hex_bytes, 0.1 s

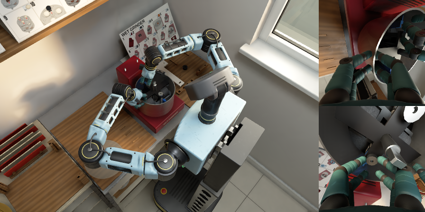R -61 1092 824, -18 98 5, -27 0 -96, 22, tips 19 -19 131, 19 19 131, -19 17 131, -19 -16 131. L -86 1099 703, 32 88 34, 61 -47 64, 0, tips 19 7 131, 19 -6 130, -19 -7 130, -19 7 130. Base. Camera 1311, 1 85 52, 100 -1 0

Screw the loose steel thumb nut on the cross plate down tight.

8027F17FE8328028B7DDC8008377EE8007C97E88007BE7E380083D7E5800800800800800800FFF800800800800800800800800800800800800800800800
